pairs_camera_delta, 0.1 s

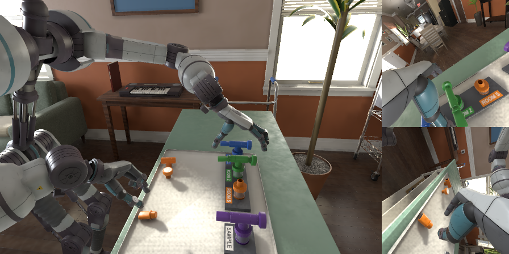R -155 216 706, 66 72 24, 15 -43 89, 25, tips 21 27 153, 22 89 155, 9 54 92. L 181 79 841, 6 91 42, -98 -2 19, 119, tips 21 32 141, 30 -148 141, 6 -149 142. Base. Camera 592, -3 -90 -43

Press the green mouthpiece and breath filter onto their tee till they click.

R: position x=+0 y=+0 z=+0 grip=-1 thumb thumb_x=+0 thumb_y=+0 thumb_z=+0 index index_x=+0 index_y=+0 index_z=+0 middle middle_x=-1 middle_y=+0 middle_z=+0 | L: position x=-1 y=+17 z=+8 rotation rx=+0.0 ry=-0.4 rz=-0.2 thumb thumb_x=+1 thumb_y=+1 thumb_z=-1 index index_x=+0 index_y=-1 index_z=+0 middle middle_x=+0 middle_y=-1 middle_z=-1 | base forward=+0 left=+0 turn_left=+0.0
